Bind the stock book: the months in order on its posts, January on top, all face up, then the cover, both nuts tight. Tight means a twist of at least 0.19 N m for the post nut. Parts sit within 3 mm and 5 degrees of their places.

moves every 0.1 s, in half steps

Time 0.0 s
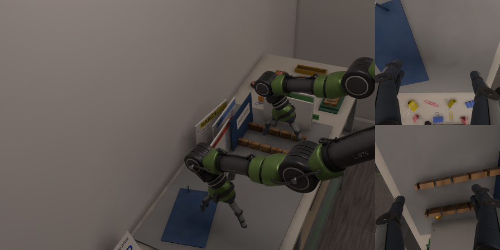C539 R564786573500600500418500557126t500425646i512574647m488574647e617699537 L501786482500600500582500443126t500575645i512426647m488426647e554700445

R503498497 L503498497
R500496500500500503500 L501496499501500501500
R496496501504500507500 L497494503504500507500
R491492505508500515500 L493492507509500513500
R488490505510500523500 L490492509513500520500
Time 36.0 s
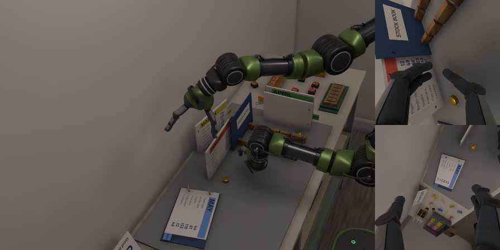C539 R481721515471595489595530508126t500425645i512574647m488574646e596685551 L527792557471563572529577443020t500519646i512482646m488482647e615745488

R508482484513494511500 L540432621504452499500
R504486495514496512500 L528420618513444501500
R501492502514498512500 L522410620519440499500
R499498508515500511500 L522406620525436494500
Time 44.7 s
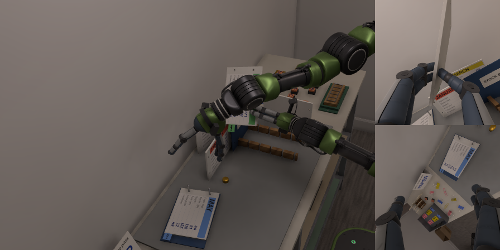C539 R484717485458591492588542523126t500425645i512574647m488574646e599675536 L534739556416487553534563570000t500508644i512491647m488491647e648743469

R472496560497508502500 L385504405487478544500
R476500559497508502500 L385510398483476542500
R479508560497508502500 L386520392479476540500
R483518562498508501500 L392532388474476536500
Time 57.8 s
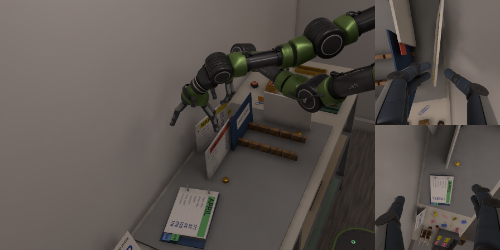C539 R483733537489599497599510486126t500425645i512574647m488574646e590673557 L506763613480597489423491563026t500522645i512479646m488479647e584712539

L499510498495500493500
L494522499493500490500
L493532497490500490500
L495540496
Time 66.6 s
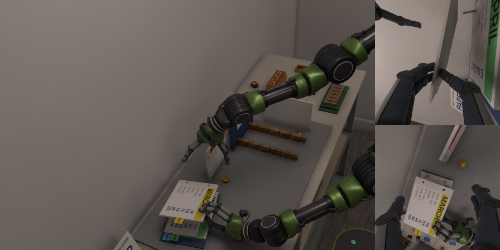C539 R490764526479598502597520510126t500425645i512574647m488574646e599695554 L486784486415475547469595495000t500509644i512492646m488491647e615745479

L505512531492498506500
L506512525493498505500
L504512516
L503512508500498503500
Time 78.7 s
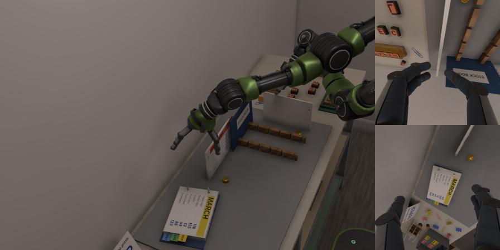C539 R482747523475597497597525508126t500425645i512574647m488574646e595684552 L568764622468590528449509414026t500522645i512479646m488479647e615726539

hold
hold
hold
L498506501
L494514502
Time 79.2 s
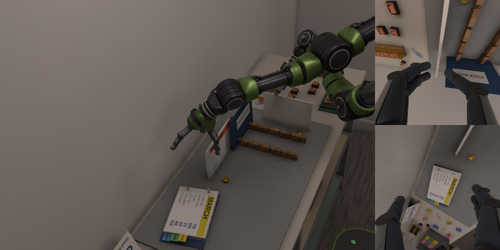C539 R482747523475597497597525508126t500425645i512574647m488574646e595684552 L567765622468590528449509414026t500522645i512479646m488479647e615726539

L489526505
L487536507
L485542510
L485544510
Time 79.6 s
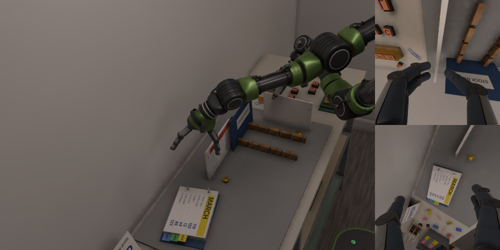C539 R482747523475597497597525508126t500425645i512574647m488574646e595684552 L565771624468590528449509414026t500522645i512479646m488479647e613725539

L488536511
L491526509
L496514505
R504498499
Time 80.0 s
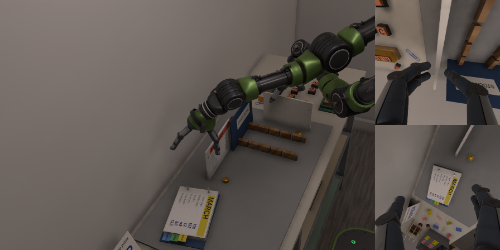C539 R482747523475597497597525508126t500425645i512574647m488574646e595684552 L563776625468590528449509414026t500522645i512479646m488479647e612724541

hold
hold
hold
Lt500496500i500504500m500504500
Lt500495500i500505500m500505500
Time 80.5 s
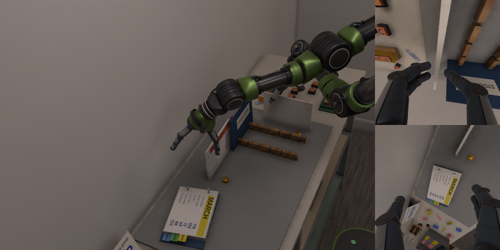C539 R482747523475597497597525508126t500425645i512574647m488574646e594683552 L563776625468590528449509414023t500521645i512480647m488481647e612724541

Lt500495500m500505500
R506498501 Lt500495500i500505500m500505500
Lt500495500i500505500m500505500
Lt500495500i500505500m500505500
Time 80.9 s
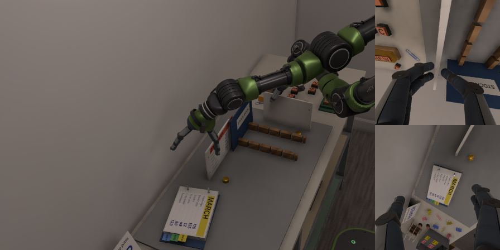C539 R482747523475597497597525508126t500425645i512574647m488574646e595683552 L563776625468590528449509414011t500515645i512486647m488487647e612724541

Lt500495500i500505500m500505500
Lt500495500i500505500m500505500
Lt500495500i500505500m500506500
Lt500499500i500505500m500501500
Lt500498499i500501499m500502499
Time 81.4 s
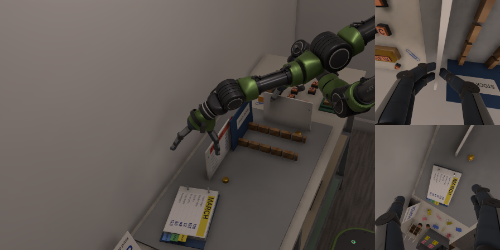C539 R482747523475597497597525508126t500425645i512574647m488574646e595683552 L563776625468590528449509414004t500511646i512491647m488490648e612724541

Lt500490495i500506497m500508496
Lt500482491i500512494m500514493
Lt500478488i500517492m500518491
L503496500
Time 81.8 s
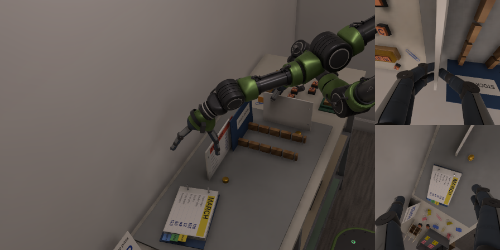C539 R482747523475597497597525508126t500425645i512574647m488574646e595683552 L563776625468590528449509414000t500509645i512491646m488491647e612724541

L504484499
L503468500
R507492495499500498500 L503444505505502504500
R508484484494502499500 L508422514511506509500
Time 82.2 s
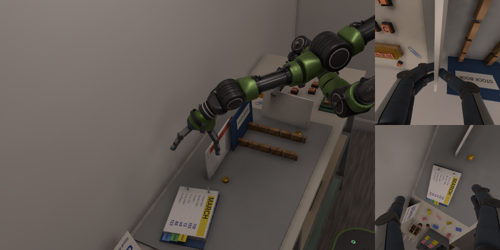C539 R482747522476597497597524508126t500425645i512574647m488574646e594683552 L563770626467589530449509415000t500508645i512491646m488491646e612724541

R510464463487506495500 L513404532525512521500
R516446444478512494500 L518394546539518534500
R519426430471516491500 L515386548550518543500
R523420429470518489500 L507378537559516544500
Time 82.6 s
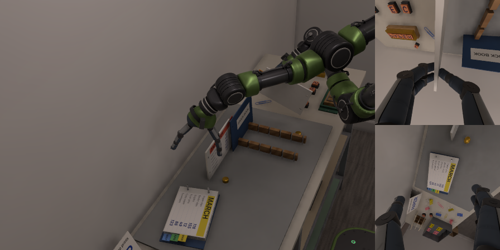C539 R484738512479597486598521498126t500425645i512574647m488574646e595681549 L565751634455572553438517423000t500509645i512491646m488491646e617728537

R520412439470520489500 L485370510563506543500
R520410449472522488500 L466370483566498541500
R517414466476520490500 L442380450564490535500
R519418479480518490500 L428394426560484528500
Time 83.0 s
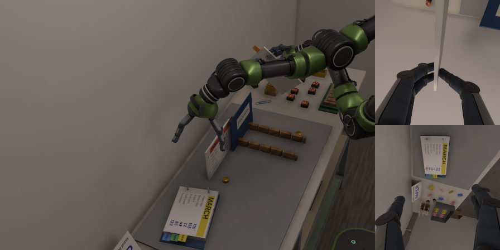C539 R487724504482595473598514484126t500425645i512574647m488574646e595679547 L559731632442539572433529431000t500509645i512491646m488491646e619735526

R523428494489514491500 L418412403554478520500
R526434501493510490500 L418430389552474514500
R532442507500506490500 L420450375551472510500
R537446510505502489500 L426468369551474505500
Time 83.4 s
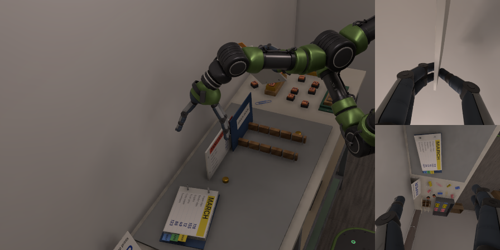C539 R491711503486594470597507476126t500425645i512574647m488574646e595679547 L542716611428506569441547434000t500509645i512492646m488491646e618741512

R543448511512494489500 L433488361548474502500
R545452512515488490500 L437504358546474499500
R544454510517480490500 L442518354545474497500
R541456510517476493500 L445526355542476497500
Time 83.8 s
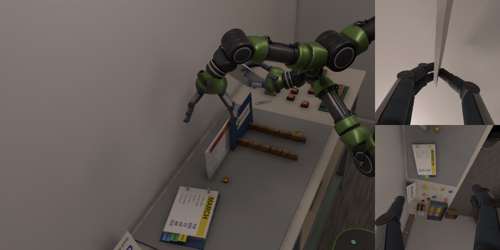C539 R498703505494597477599503484126t500425645i512574647m488574646e595679546 L530717585419488557450564442000t500508644i512492646m488491647e621745496

R531460509516476496500 L447530361538476495500
R521464509514478500500 L448530365534476496500
R507470510512480503500 L446528366530474498500
R495474511509482506500 L441526363527472500500t500481490i500516492m500519491
